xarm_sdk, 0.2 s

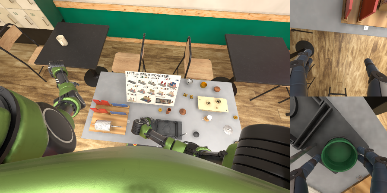R 271 20 37, 0 1 -100, -76 65 1, 90, tips 0 -53 145, 12 54 147, -12 54 147. L 443 593 180, 0 0 -100, -100 0 0, 126, tips 0 75 145, 12 -74 147, -12 -74 147. Base. Camera 93 8 1019, 40 4 -91, 10 -100 0
right.set_servo_cartesian([270.6, 19.5, 37.3, 179.4, 0.4, -130.6])
right.set_gripper_position(606)
right.move_thumb(0.0, -53.3, 145.1)
right.move_index(11.5, 53.6, 146.6)
right.move_middle(-11.5, 53.9, 146.7)
left.set_servo_cartesian([442.6, 593.4, 179.5, 179.9, -0.1, -90.0])
left.set_gripper_position(850)
left.move_thumb(0.0, 75.2, 145.4)
left.move_index(11.5, -74.1, 146.5)
left.move_middle(-11.5, -74.1, 146.5)
base.move(0.0, 0.0, 0.0)

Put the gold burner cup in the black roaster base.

right.set_servo_cartesian([270.4, 20.3, 37.8, 179.4, 0.4, -130.6])
right.set_gripper_position(624)
right.move_thumb(0.0, -55.6, 145.0)
right.move_index(11.5, 54.3, 146.5)
right.move_middle(-11.5, 54.6, 146.5)
left.set_servo_cartesian([442.2, 593.2, 179.6, 179.9, -0.1, -90.0])
base.move(-0.1, -0.1, 0.0)
